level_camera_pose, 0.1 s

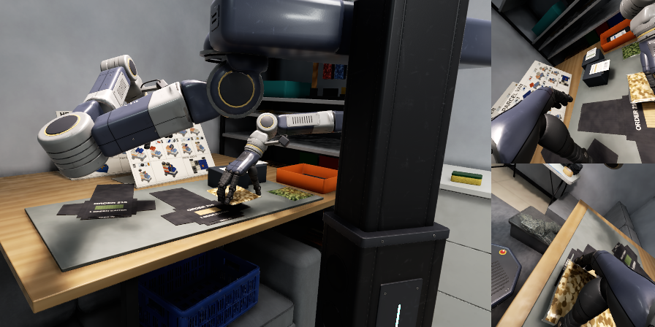R 3 301 967, 4 100 -3, -76 1 -65, 96, tips 15 -18 121, 21 110 123, 4 110 124, -12 110 120, -28 102 103. L -252 140 990, 5 99 16, -31 17 -94, 96, tips 15 12 123, 21 -106 124, 4 -106 125, -13 -107 122, -28 -104 102. Base. Camera 363, 1 20 98, 100 -4 0
R501575492504600497424501435096t500500500i500500500m500500500r500500500l500500500 L437535498505599516469517406096t500500500i500500500m500500500r500500500l500500500 B500500500

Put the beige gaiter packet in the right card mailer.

R489575489503600497424500435096t500513504i500496502m500498501r500498501
